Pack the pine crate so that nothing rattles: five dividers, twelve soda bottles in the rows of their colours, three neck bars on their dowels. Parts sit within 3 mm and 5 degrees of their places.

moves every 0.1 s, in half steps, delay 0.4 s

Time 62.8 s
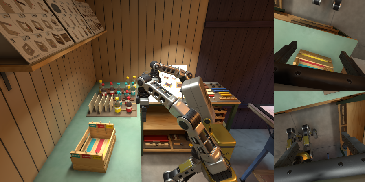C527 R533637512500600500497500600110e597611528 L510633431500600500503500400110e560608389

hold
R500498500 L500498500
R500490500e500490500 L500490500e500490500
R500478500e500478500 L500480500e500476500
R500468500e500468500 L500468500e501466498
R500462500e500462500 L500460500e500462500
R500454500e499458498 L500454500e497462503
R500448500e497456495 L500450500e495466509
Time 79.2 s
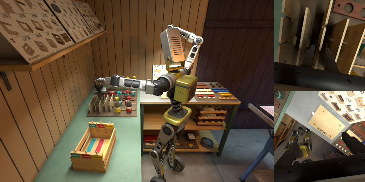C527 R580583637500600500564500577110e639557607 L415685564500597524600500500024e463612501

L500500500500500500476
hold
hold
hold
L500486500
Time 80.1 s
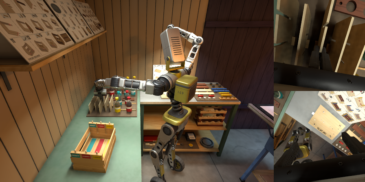C527 R580583637500600500564500577110e639557607 L415686564500597524600500500005e463611501

L499402475500510500500
L498404456501516498500
L497414437501524498500
L496430420500530500500
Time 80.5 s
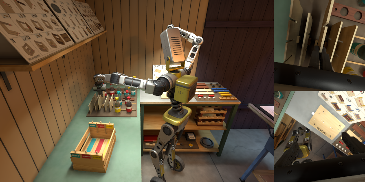C527 R580583637500600500564500577110e639557607 L415670563500597524600500499005e464602498

L495446407500534500500
L495462401500536500500e505486437
L494476396500538500500
L494486396498538499500
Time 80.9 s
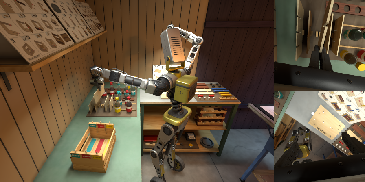C527 R580583637500600500564500577110e639557607 L415651550504597524598500482005e464594486

L495492401498536499500
L495496415500530500500
L495500436500524500500
L499500460498514499500
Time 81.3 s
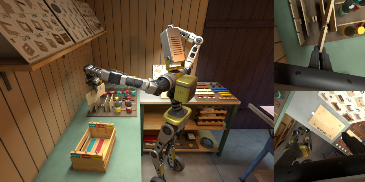C527 R580583637500600500564500577110e639557607 L414644527511597522589500455005e466593472

L501500484498506499500
hold
hold
hold
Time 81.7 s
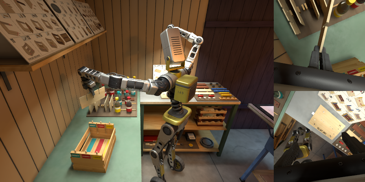C527 R580583637500600500564500577110e639557607 L413644512515597520579500439005e467595465

B500500507
B500500520
L499500498 B500500534
B500500546
R498500499 B500500556
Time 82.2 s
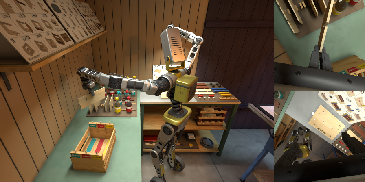C527 R580583637500600500564500577110e638557608 L413644512515597519579500439005e467595465

R498500499 L501500498 B500500564
B500500569
L501500498 B500500571
L501500498500498500500 B500500571
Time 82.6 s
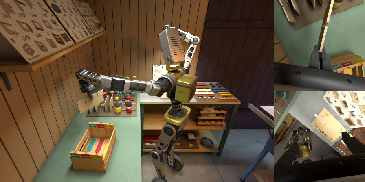C527 R566583636500600500554500584110e626557615 L415644492513597521586500448005e476595450

R500500500 B500500568
B500500562
L499498502 B500500553
B500500543
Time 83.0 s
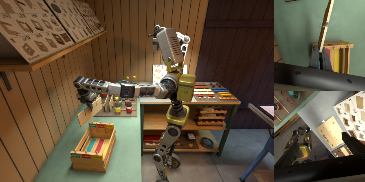C527 R542583630500600500535500594110e604557622 L425644457508597523595500468005e494595428

L499498504 B500500530
R501500502 B500500517
R503500503 L499500504500502500500
hold
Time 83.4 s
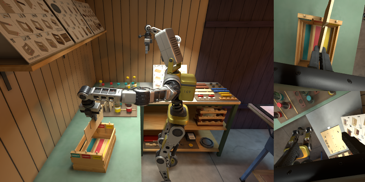C527 R522583621500600500518500598110e587557624 L439644429503597524599500486005e511595415

hold
hold
hold
L495516509
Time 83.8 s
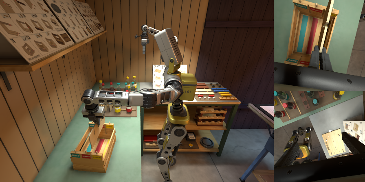C527 R518583619500600500513500599110e584557625 L443644424502597524600500490005e514595413

L494532515
L495542511
L499548504
L500556500
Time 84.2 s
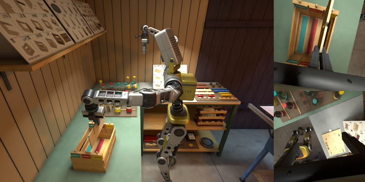C527 R518583619500600500513500599110e584557625 L443645425503597524599500490005e513595413

L501558498
L500548500
L500534500
L500516500
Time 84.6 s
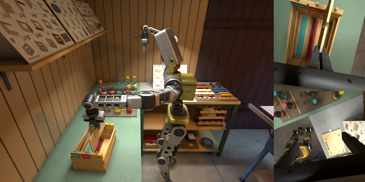C527 R518583619500600500513500599110e584557625 L442656426503597524599500490005e513599413

L500504500
hold
hold
L500504500
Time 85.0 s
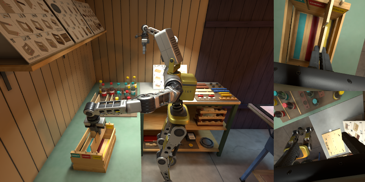C527 R518583619500600500513500599110e584557625 L442664426503597524599500490005e512602412

L499508502502500501500
L499510502
L500510500
hold
L500502500
hold
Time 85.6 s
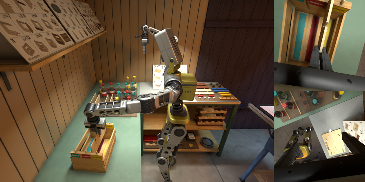C527 R518583619500600500513500599110e584557625 L442665426502597525599500490005e512603412

hold
L500518500
L500540500
L500554500
L500558500
